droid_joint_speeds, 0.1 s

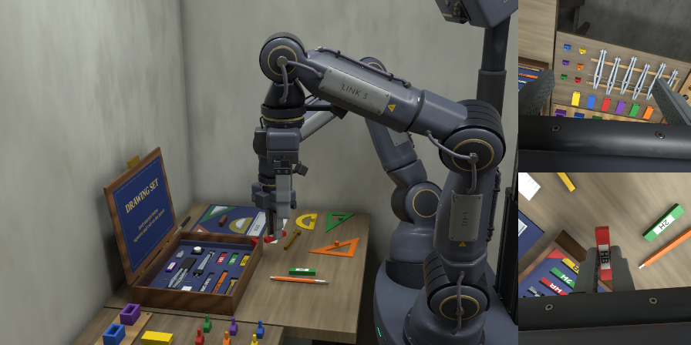R joints -10 24 17 101 -26 69 -6, 417 -102 82, -2 0 -100, -70 71 1, 13. L joints -4 5 4 62 -22 114 -1, 375 322 344, 0 0 -100, 0 100 0, 110. Torso joints 333. Base. Camera 340 1212 695, 8 -94 -33, -100 -8 -3

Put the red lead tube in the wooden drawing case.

[0.16, 0.56, 0.17, -0.85, -0.31, 0.33, -1.27, 0.93, 0.00, -0.01, 0.00, 0.00, 0.00, 0.00, 0.00, 0.00, 0.000, 0.000, 0.000, 0.00]
